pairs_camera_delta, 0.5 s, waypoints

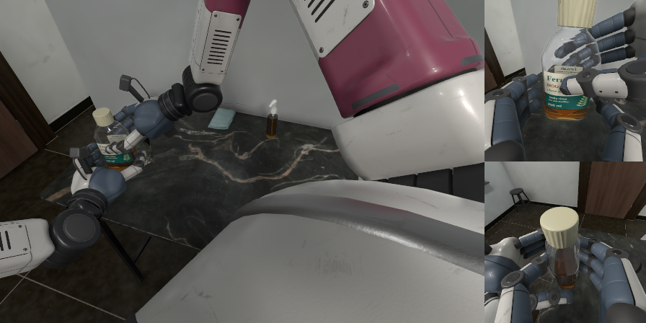R -279 -49 570, -86 40 31, -7 -70 71, 36, tips 0 -28 145, 23 25 147, 0 26 147, -23 26 147. L -286 -13 594, -6 -57 82, 100 -4 4, 87, tips 0 54 145, 23 -50 147, 0 -51 147, -23 -50 147. Camera 621, 0 -71 -71

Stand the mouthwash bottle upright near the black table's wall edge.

R: position x=+0 y=+0 z=+0 grip=-15 thumb thumb_x=+0 thumb_y=+17 thumb_z=-5 index index_x=+0 index_y=-9 index_z=-2 middle middle_x=+0 middle_y=-9 middle_z=-2 ring ring_x=+0 ring_y=-8 ring_z=-2 | L: position x=+1 y=+21 z=-21 grip=+8 thumb thumb_x=+0 thumb_y=+4 thumb_z=+0 index index_x=+0 index_y=-6 index_z=+0 middle middle_x=+0 middle_y=-5 middle_z=+0 ring ring_x=+0 ring_y=-6 ring_z=+0
